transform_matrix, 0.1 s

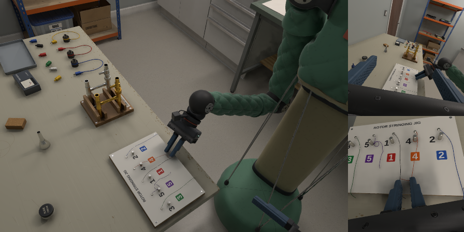R 582 -312 895, 68 2 -73, 3 -100 0, 16. L 749 16 1170, -4 -100 -9, -100 3 5, 110. Camera 1010 16 1684, -53 -41 -74, -69 72 9
right matrix: 0.734 0.031 0.679 0.582 0.022 -1.000 0.021 -0.312 0.679 -0.001 -0.734 0.895; gripper: 0.016
left matrix: 0.049 -0.998 -0.036 0.749 -0.093 0.032 -0.995 0.016 0.994 0.052 -0.092 1.170; gripper: 0.110

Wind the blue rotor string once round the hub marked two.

right matrix: 0.735 0.022 0.678 0.579 0.016 -1.000 0.015 -0.315 0.678 0.000 -0.735 0.904
left matrix: 0.048 -0.998 -0.036 0.749 -0.094 0.032 -0.995 0.016 0.994 0.051 -0.092 1.170
